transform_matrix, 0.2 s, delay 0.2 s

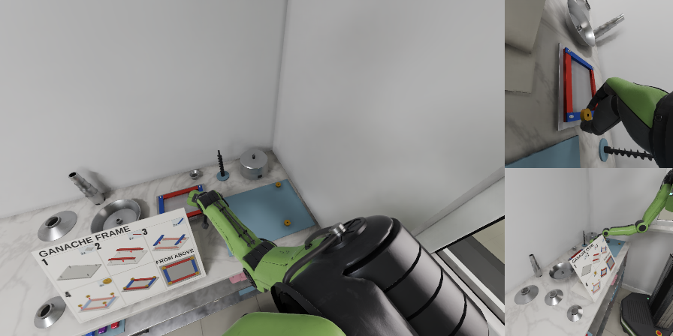R 617 -165 74, 24 -38 -89, 84 54 0, 11, tips 15 29 125, 16 68 125, 6 44 66, -10 42 58. Base. Head -38 48. Camera 112 -48 836, 53 -41 -74, -62 -79 0
matrix: -0.480 0.843 0.244 0.617 0.751 0.538 -0.382 -0.165 -0.453 0.000 -0.892 0.074; gripper: 0.011; thumb: 0.015 0.029 0.125; index: 0.016 0.068 0.125; middle: 0.006 0.044 0.066; ring: -0.010 0.042 0.058
base: 0.000 0.000 0.000
head: -0.663 0.839

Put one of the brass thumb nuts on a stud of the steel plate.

matrix: -0.480 0.843 0.244 0.617 0.751 0.538 -0.381 -0.164 -0.453 0.000 -0.892 0.066; gripper: 0.000; thumb: 0.015 0.034 0.123; index: 0.016 0.061 0.124; middle: 0.006 0.045 0.065; ring: -0.010 0.043 0.057
